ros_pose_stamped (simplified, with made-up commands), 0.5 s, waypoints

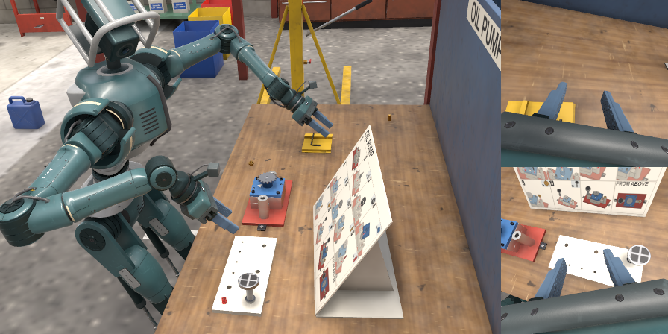R 408 -350 1027, 58 27 -77, 43 -90 0, 58. L 607 265 957, 76 -12 -64, -16 -99 0, 55. Base. Camera 680 -1291 1743, -19 84 -51, 98 17 -8
right_pose: {position: {x: 0.4084, y: -0.3502, z: 1.0271}, orientation: {x: -0.917, y: -0.206, z: -0.333, w: 0.072}}
right_gripper: {position: 0.0583}
left_pose: {position: {x: 0.6067, y: 0.2649, z: 0.9571}, orientation: {x: 0.902, y: -0.070, z: 0.425, w: 0.034}}
left_gripper: {position: 0.0550}
base: {forward: 0.0000, left: 0.0000, turn_left: 0.000}

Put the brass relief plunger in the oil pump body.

right_pose: {position: {x: 0.4082, y: -0.3498, z: 1.0270}, orientation: {x: -0.917, y: -0.206, z: -0.333, w: 0.072}}
left_pose: {position: {x: 0.6868, y: 0.4064, z: 0.9349}, orientation: {x: 0.897, y: -0.120, z: 0.422, w: 0.059}}
left_gripper: {position: 0.0508}
base: {forward: 0.0006, left: 0.0006, turn_left: 0.000}
